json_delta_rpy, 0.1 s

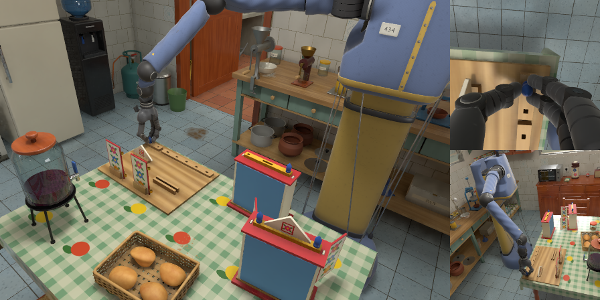R 503 -958 54, 1 0 -100, -99 10 -1, 6, tips 0 -15 176, 15 13 178, -15 13 178. Base. Camera 1488 9 880, -74 -40 -55, -50 86 6

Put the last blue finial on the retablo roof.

{"arm": {"position": {"x": 0.1, "y": -0.2, "z": 2.4}, "grip": 0.00}}
